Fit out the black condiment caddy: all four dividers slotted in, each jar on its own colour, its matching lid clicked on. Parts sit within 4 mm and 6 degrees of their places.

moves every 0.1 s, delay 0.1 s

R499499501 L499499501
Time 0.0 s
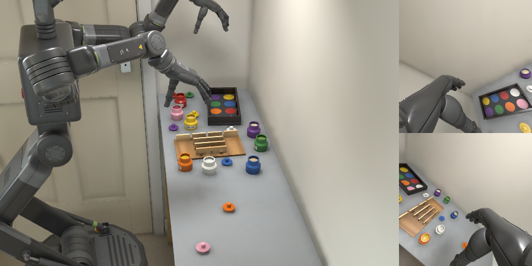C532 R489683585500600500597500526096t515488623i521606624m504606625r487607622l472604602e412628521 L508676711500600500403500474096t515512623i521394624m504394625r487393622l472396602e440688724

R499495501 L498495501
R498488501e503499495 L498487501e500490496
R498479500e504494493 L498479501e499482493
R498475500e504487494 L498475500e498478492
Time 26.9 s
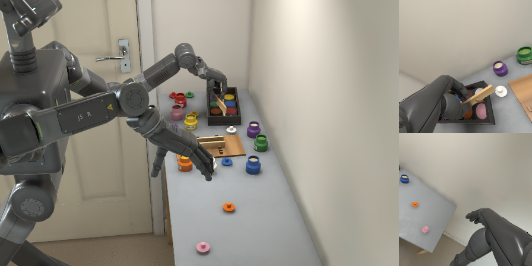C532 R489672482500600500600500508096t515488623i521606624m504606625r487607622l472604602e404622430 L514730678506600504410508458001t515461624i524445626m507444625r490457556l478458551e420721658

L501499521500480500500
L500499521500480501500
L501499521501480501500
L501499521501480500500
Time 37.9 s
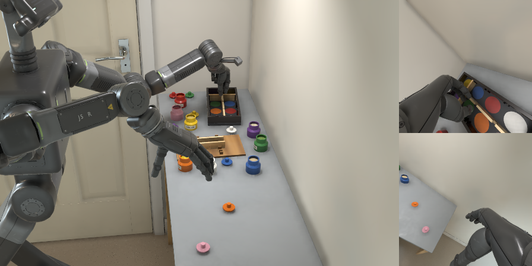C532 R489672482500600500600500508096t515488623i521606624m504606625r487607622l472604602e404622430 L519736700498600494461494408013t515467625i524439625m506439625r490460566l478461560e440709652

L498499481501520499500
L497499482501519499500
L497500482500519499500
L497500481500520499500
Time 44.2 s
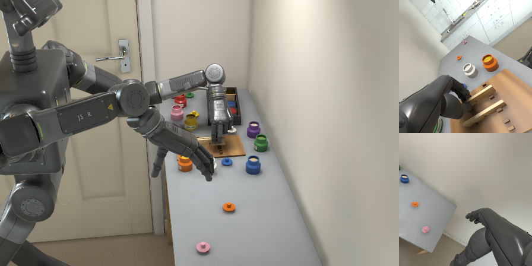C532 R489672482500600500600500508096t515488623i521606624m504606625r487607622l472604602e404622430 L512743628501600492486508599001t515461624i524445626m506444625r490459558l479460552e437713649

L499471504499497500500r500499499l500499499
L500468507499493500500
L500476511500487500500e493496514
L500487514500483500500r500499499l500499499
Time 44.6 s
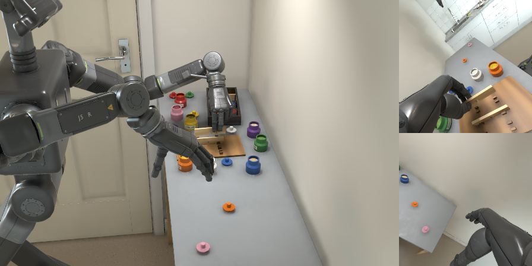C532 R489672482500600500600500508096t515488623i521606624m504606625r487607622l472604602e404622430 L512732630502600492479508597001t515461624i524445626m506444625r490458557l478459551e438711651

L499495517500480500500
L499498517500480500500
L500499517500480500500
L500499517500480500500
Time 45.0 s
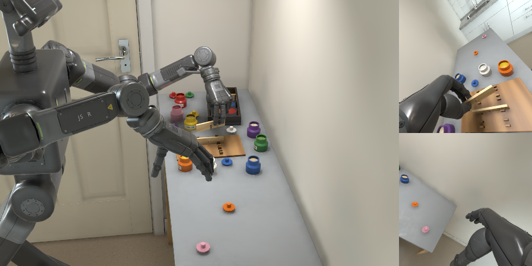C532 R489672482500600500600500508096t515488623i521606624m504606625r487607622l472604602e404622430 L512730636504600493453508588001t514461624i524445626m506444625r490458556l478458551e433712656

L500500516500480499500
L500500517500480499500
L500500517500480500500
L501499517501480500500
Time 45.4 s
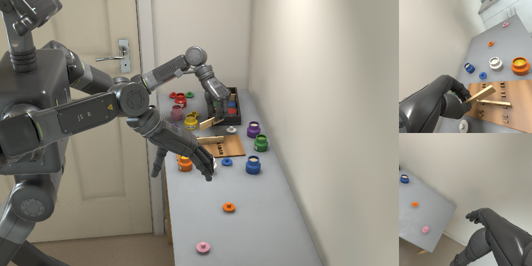C532 R489672482500600500600500508096t515488623i521606624m504606625r487607622l472604602e404622430 L512730643506600494430509571001t514461624i524445626m506444625r490458556l478458551e426716659

L501499516501480500500
L500499516500480500500
L500499516500480499500
L500500516501480499500
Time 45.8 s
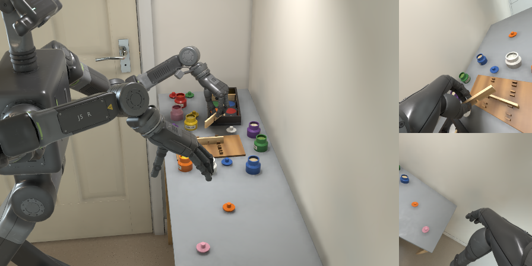C532 R489672482500600500600500508096t515488623i521606624m504606625r487607622l472604602e404622430 L512730650507600496413508548001t514461624i524445626m506444625r490458556l478458551e422718660

L501500517501480500500
L501499516500480500500
L501499516500480500500
L500500516500480500500
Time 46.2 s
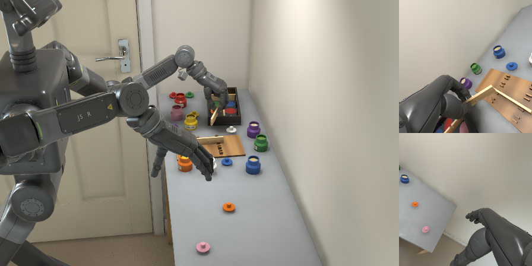C532 R489672482500600500600500508096t515488623i521606624m504606625r487607622l472604602e404622430 L513730657508600499403508521001t514461624i524445626m506444625r490458556l478458551e418720660

L501499516501480500500
L501499516501480500500
L501500516501480500500
L501500516500480500500
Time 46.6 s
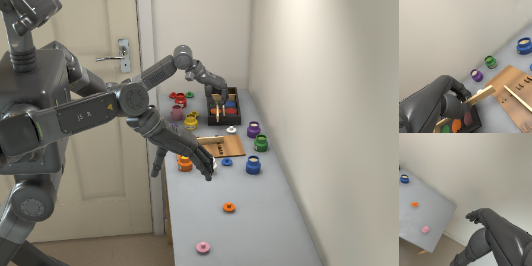C532 R489672482500600500600500508096t515488623i521606624m504606625r487607622l472604602e404622430 L513730664508600502401508492001t514461624i524445626m506444625r490458556l478458551e418721659

L501499516500480500500e506503492
L501499516500480500500
L501499516501480500500t502487495r500499500
L501499517501480501500e510502489
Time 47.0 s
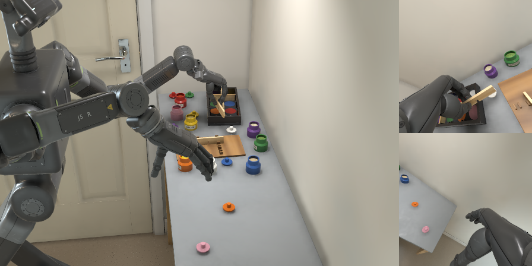C532 R489672482500600500600500508096t515488623i521606624m504606625r487607622l472604602e404622430 L513730670507600504407508464001t514461624i524445626m506444625r490458556l478458551e419723656

L501499517501480501500e512501488
L501500516500480500500
L501499516500480500500
L500500516500480500500
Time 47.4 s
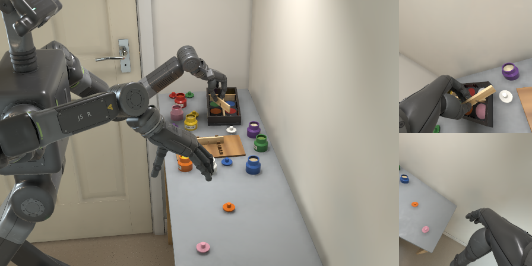C532 R489672482500600500600500508096t515488623i521606624m504606625r487607622l472604602e404622430 L514730677505600506421508439001t515461624i524445626m506445625r490457556l478458551e424723652

L501499517501480500500
L501500516501480501500
L501499516501480501500
L501500517500480500500
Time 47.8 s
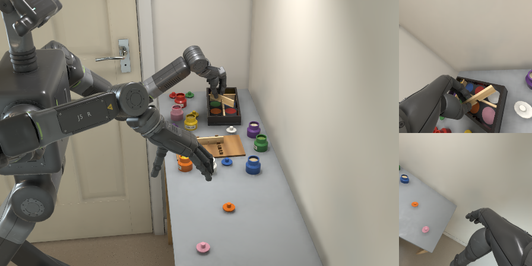C532 R489672482500600500600500508096t515488623i521606624m504606625r487607622l472604602e404622430 L514730684503600508442508419001t515461624i524445626m506445625r490457556l478458551e429721650

L501499517500480500500
L501499517500480500500
L501499516501480500500
L501500517501480500500
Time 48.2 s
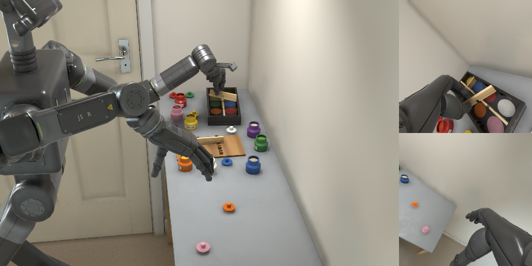C532 R489672482500600500600500508096t515488623i521606624m504606625r487607622l472604602e404622430 L514730691500600508467508406001t515461624i524445626m506445625r490457556l478458551e435717648

L501501516500481500500
L500502516500481500500
L500506513500484501500
L500510510500488501500
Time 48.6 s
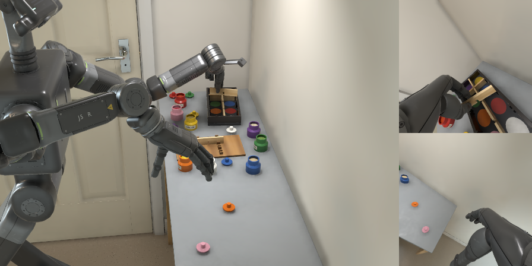C532 R489672482500600500600500508096t515488623i521606624m504606625r487607622l472604602e404622430 L515731698498600508494508400001t515461624i524445626m506445625r490457556l478458551e442711647

L500512505500494500500
L499510502
L499506501
hold
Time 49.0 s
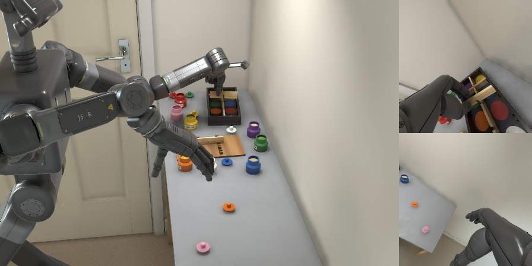C532 R489672482500600500600500508096t515488623i521606624m504606625r487607622l472604602e404622430 L515736700497600508502508400001t515461624i524445626m506445625r490457556l478458551e444709646

hold
hold
L499499500
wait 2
L498502500501498501500
L498506500502496502500
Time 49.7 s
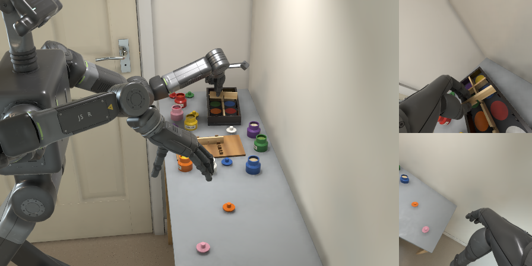C532 R489672482500600500600500508096t515488623i521606624m504606625r487607622l472604602e404622430 L515736700497600508502508400001t515461624i524445626m506445625r490457556l478458551e444709646

L499508499502497502500
L499507499
L500504500
L500502501
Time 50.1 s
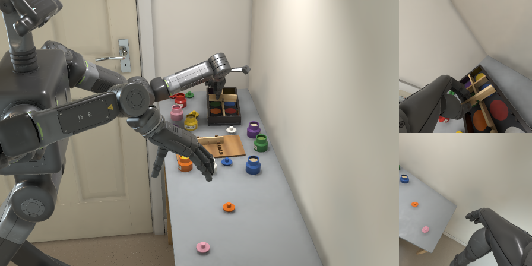C532 R489672482500600500600500508096t515488623i521606624m504606625r487607622l472604602e404622430 L514739699494599510505510401001t515461624i524445625m506445625r490457556l478458551e444709645

L499503500500500496500
L497505500500500493500
hold
hold
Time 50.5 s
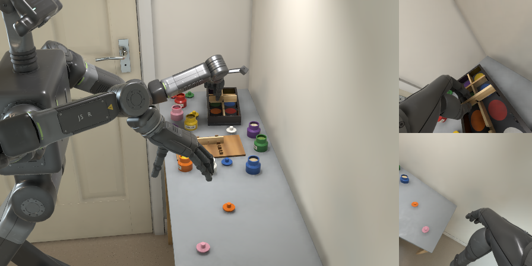C532 R489672482500600500600500508096t515488623i521606624m504606625r487607622l472604602e404622430 L514741699500599510506510401001t515461624i524445625m506445625r490457556l478458551e442711645

hold
hold
L499500500
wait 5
L499501500
hold
hold
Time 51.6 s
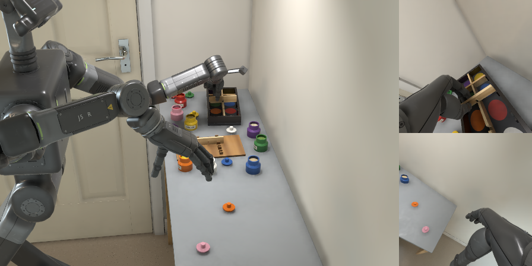C532 R489672482500600500600500508096t515488623i521606624m504606625r487607622l472604602e404622430 L514741699500599510506510401001t515461624i524445625m506445625r490457556l478458551e442712645

hold
Lt501494499i499504499m500503499
Lt501500500i500501500m500501500
Lt500501500i500499500m500499500
Lt500501500i500498500m500498500
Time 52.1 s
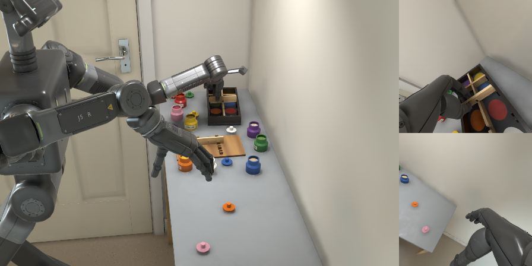C532 R489672482500600500600500508096t515488623i521606624m504606625r487607622l472604602e404622430 L514741699500599510506510401003t515462625i524445626m507444625r490457556l478458551e442712645

Lt500501500i500497500m500497500
L500499501t500502500i500497500m500497500
Lt500503500i500497500
Li500497500m500498500r500501502l500501501
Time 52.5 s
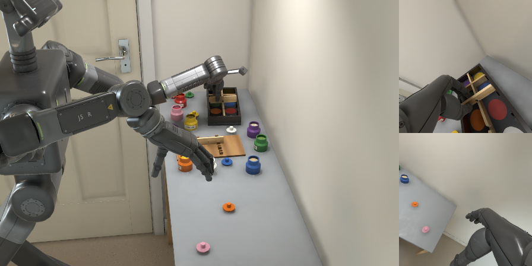C532 R489672482500600500600500508096t515488623i521606624m504606625r487607622l472604602e404622430 L514741699500600510506510401007t515464625i524442626m507441625r490457556l478458551e442712645

Lr500503503l501502505
Lr500501505l500501504
Lt500501500r500501503l501502504
Lr500500502l501501504
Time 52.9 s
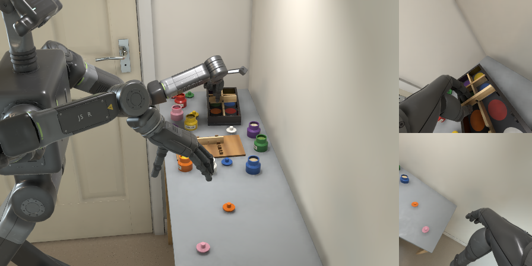C532 R489672482500600500600500508096t515488623i521606624m504606625r487607622l472604602e404622430 L514741700500600510506510401012t515466625i524439626m507439625r490459559l478460554e442712645

L499495500r500500502l501500504
L499488500r500500502
L502484500498500499500r500500502l500500502
L506485498495501499500r500500502
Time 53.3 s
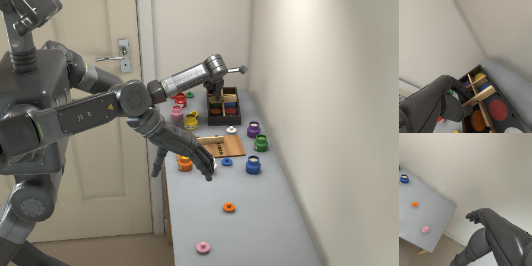C532 R489672482500600500600500508096t515488623i521606624m504606625r487607622l472604602e404622430 L514739699500600510506510401013t515467625i524439626m507439625r490459562l479461559e442712645

L511490497492502500500r500500502
L515495495489502501500r500500502
L515500495489502500500
L511504496492502500500r500501501
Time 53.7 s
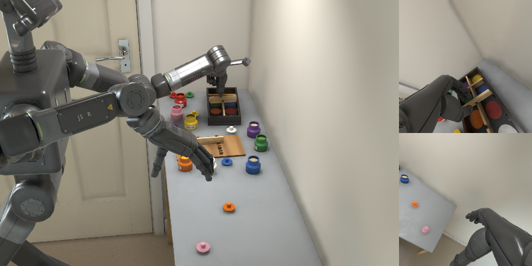C532 R489672482500600500600500508096t515488623i521606624m504606625r487607622l472604602e404622430 L518735698500600499504499400013t515467625i524439626m507439625r490459565l479461560e447705645

L505508498495501500500
L501510499
L499513500
L499514500i499500500
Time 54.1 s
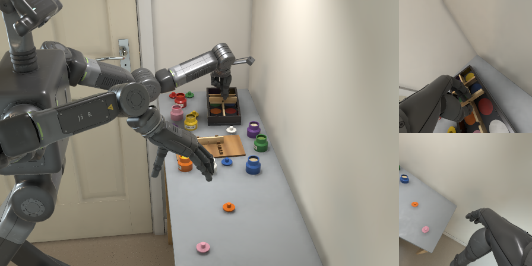C532 R489672482500600500600500508096t515488623i521606624m504606625r487607622l472604602e404622430 L522738697500600491502491400013t515467625i524439626m507439625r490460566l479461560e450701645

L499514501
L499514501
L498511500i500499500
L499508499
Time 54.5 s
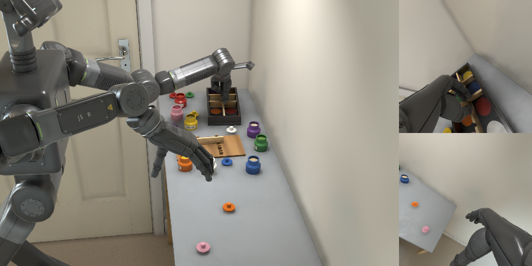C532 R489672482500600500600500508096t515488623i521606624m504606625r487607622l472604602e404622430 L522742697501600492502492400012t515467625i523441625m507440625r490460566l479461560e449702645

hold
Li501497501
Li501496501m500498501
L499504500t500502500i501494501m499496501
L499499500i501493501m499495501
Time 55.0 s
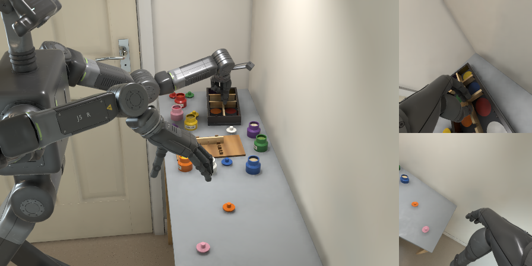C532 R489672482500600500600500509096t515488623i521606624m504606625r487607622l472604602e404622430 L522742697501600492503492400011t515467625i523441625m507440625r490460566l479461560e449702645

L499492501i501493501
L500483502i501495501m500497501
L499481500500503500500t501497499i500501500m501500500
L498486495501509500500t501492498i499504499m501504499r500500499l500500499
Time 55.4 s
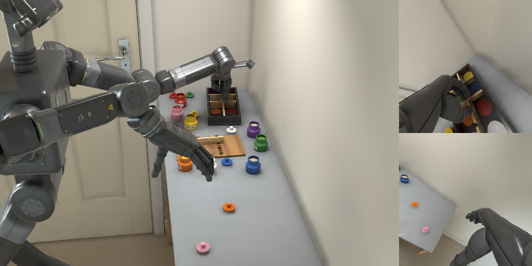C532 R489672482500600500600500508096t515488623i521606624m504606625r487607622l472604602e404622430 L522740697500600491502491400019t515469625i524434626m506435626r490460566l479461560e450701645

L497493490501514500500t500499500i500505500m500504500r499500500l501500500
L497497487501518500500t500497499i500502499m500502499l500500499
L497499486501519499500t500494498i499503499m500503498r500499498l500499498
L496499486501520499500t500502501i500501500m500501500r500500501l500500501
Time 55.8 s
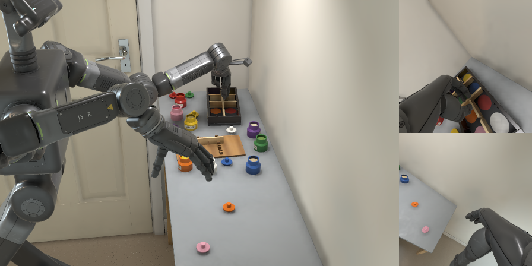C532 R489672482500600500600500508096t515488623i521606624m504606625r487607622l472604602e404622430 L521736694499600492485492401011t515465624i524438625m506439625r490460566l479461559e446706645

L496499487501520500500m500500501r500500501l500500501
L496499487500520500500e485513505
L497500487500519500500e485512506
L497500487501519499500t500501500
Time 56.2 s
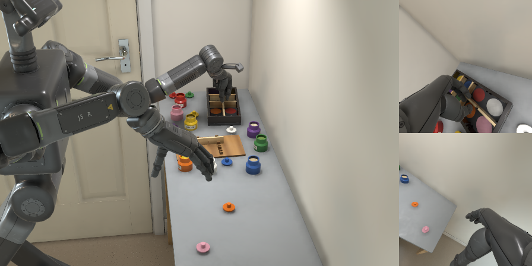C532 R489672482500600500600500508096t515488623i521606624m504606625r487607622l472604602e404622430 L520736688497600494457494410012t515466625i524439625m506439625r490460566l478461560e440713646

L497499486501520499500
L497498486500520499500
L496499487500520499500
L496500487500520499500
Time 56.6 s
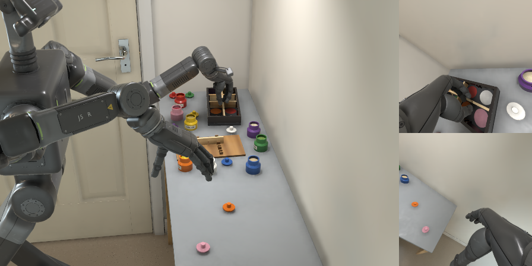C532 R489672482500600500600500508096t515488623i521606624m504606625r487607622l472604602e404622430 L519736682497600497434496425013t515467625i524439625m506439625r490460566l478461560e434718647

L497500487501520499500
L497499486501519499500
L497499486500519499500
L497500486500520499500
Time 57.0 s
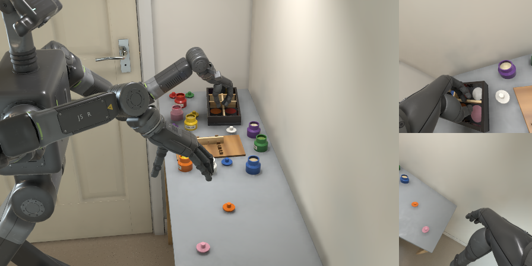C532 R489672482500600500600500508096t515488623i521606624m504606625r487607622l472604602e404622430 L518736676498600499415497447013t515467625i524439625m506439625r490460566l478461560e429721649

L497500487500520499500
L496500487500520499500
L496499487500519499500
L497499487500519499500
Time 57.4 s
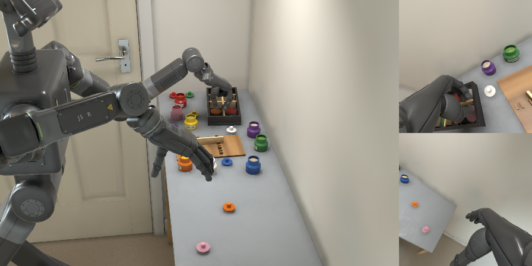C532 R489672482500600500600500508096t515488623i521606624m504606625r487607622l472604602e404622430 L517736671499600500404499473013t515467625i524439625m506439625r490460566l478461560e426722651

L497499487499520499500
L497499487499520499500
L497500486500519499500
L497500486500520499500
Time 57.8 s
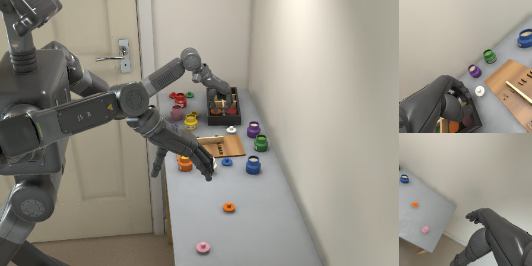C532 R489672482500600500600500508096t515488623i521606624m504606625r487607622l472604602e404622430 L516736665500600500400500501013t515467625i524439625m506439625r490460566l478461560e424722653

L497499487499520499500
L497498487499520499500
L497499487499519499500
L497500487499520499500
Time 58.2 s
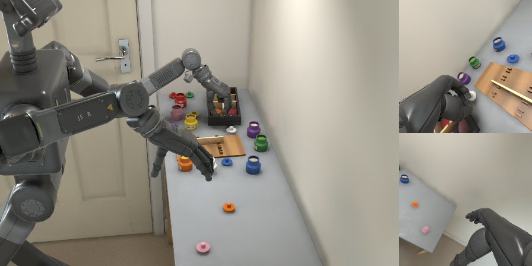C532 R489672482500600500600500508096t515488623i521606624m504606625r487607622l472604602e404622430 L515736659501600499404502529013t515467625i524439625m506439625r490460566l478461560e424721655

L497500487499520499500
L497499486499519499500
L496499487499519499500
L497499487499520499500
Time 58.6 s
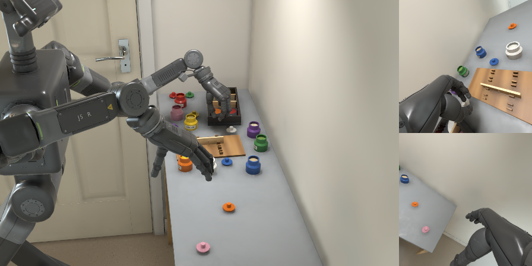C532 R489672482500600500600500508096t515488623i521606624m504606625r487607622l472604602e404622430 L514736653503600498416503555013t515467625i524439625m506439625r490460566l478461560e425719656

L497500487499520499500
L497499487499520500500
L496500487499519500500
L497499486499520499500
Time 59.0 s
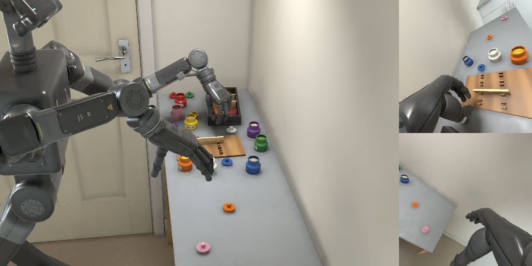C532 R489672482500600500600500508096t515488623i521606624m504606625r487607622l472604602e404622430 L512736648503600496435505576013t515467625i524439625m506439625r490460566l478461560e428717656

L497499486499520499500
L497499487499520500500
L497500487499519500500
L497501487499519500500
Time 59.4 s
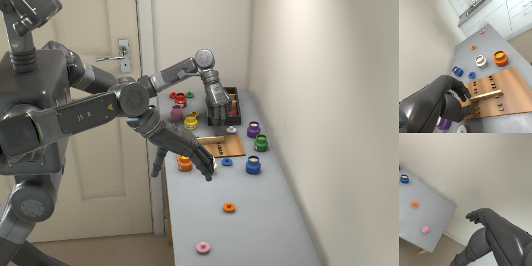C532 R489672482500600500600500508096t515488623i521606624m504606625r487607622l472604602e404622430 L511736642502600494459506591013t515467625i524439625m506439625r490460566l478461560e433713655

L498504488499517500500
L498508491499513500500
L498510494499509500500
L498511498
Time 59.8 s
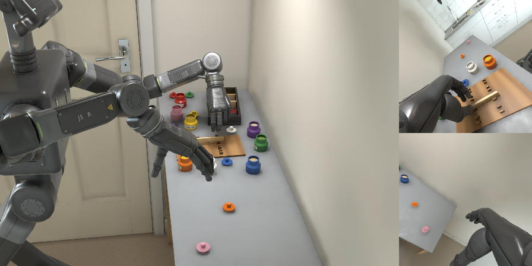C532 R489672482500600500600500508096t515488623i521606624m504606625r487607622l472604602e404622430 L511738637501600493482508598013t515467625i524439625m506439625r490460566l478461560e437711653

L499508500
hold
hold
hold
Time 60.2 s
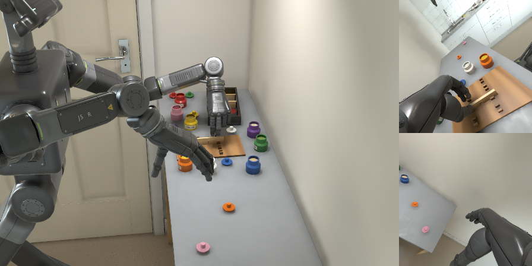C532 R489672482500600500600500508096t515488623i521606624m504606625r487607622l472604602e404622430 L510741636500600492486508599013t515467625i524439625m506439625r490460566l478461560e438711652

hold
hold
L500499501
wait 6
L500506500500501499500
L500513499t500497500i500502500m500503500
L499515499t500494500i500504500m500505500
L499512500i500504500m500505500
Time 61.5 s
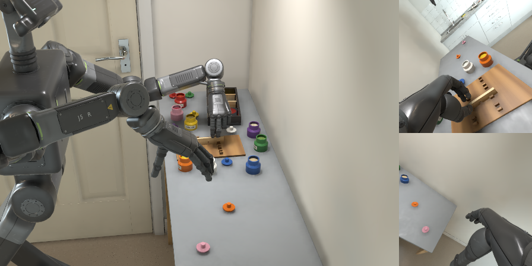C532 R489672482500600500600500508096t515488623i521606624m504606625r487607622l472604602e404622430 L511744636501600492487508599012t515467625i524440625m506440625r490460566l478461560e437712652

L500507500t500495500i500505500m500505500
Lt500499500i500505500m500501500
hold
L500499500t501492497i499502499m500503498
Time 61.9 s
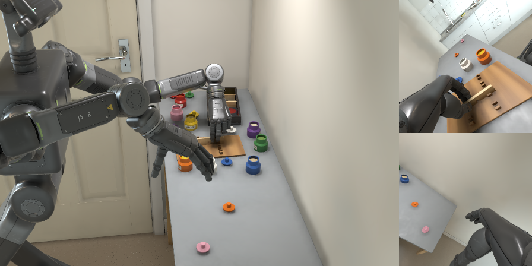C532 R489672482500600500600500508096t515488623i521606624m504606625r487607622l472604602e404622430 L511747636501600492487508599003t515463625i524444626m506444626r490460566l478461560e437713651

Lt501487495i498503498m499506497r500500497l501500498
Lt501484495i498505498m499507497
Lt501486495r500500497l501499497
Li499506498r500500497
